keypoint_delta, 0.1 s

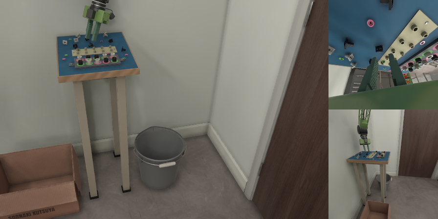R -310 566 1308, -26 90 -35, 84 3 -55, 28. Camera 1401, 2 58 81, 100 -4 0

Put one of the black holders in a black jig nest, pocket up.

R502509512494494495490492490
